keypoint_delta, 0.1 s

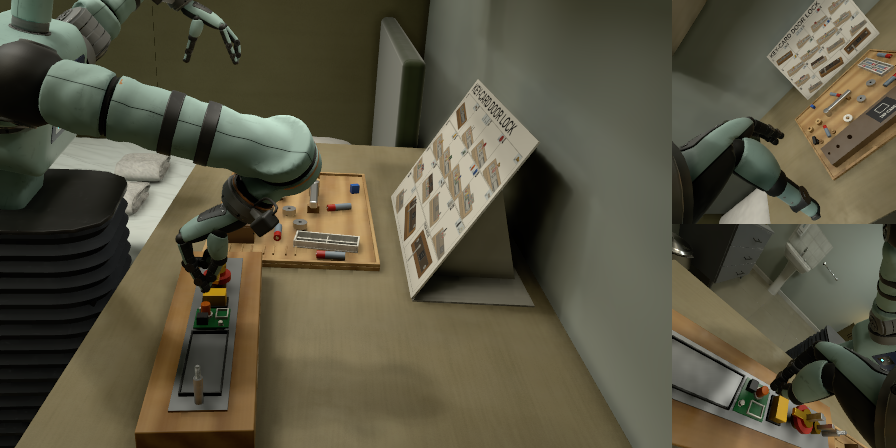R -144 406 690, 0 100 0, -98 0 18, 0, tips 8 40 102, 17 37 103, 6 36 59. L -247 242 1329, 0 100 0, -99 0 -12, 81, tips 13 10 103, 18 -89 104, 3 -90 105. Base. Camera 1327, 2 41 91, 100 -5 0

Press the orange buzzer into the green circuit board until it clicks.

R500503499500501500500501500t503500500i500501501m500500499 L500500500500500500500501500 B500500500
